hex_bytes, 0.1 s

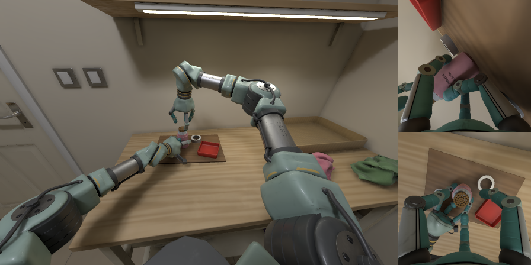R -77 304 592, -10 97 24, 97 15 -18, 64, tips 0 -40 146, 35 20 147, -35 20 146. L -91 421 573, 33 42 85, -16 91 -39, 55, tips 0 -28 100, 34 -18 153, -35 -18 153. Base. Head -39 31. Camera 455, 0 52 85, 100 0 0

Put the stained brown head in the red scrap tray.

7DE80F8687FB8017F38CD800800800800800800800800800800800800800800800B94800800800800800800800800800800800800800800
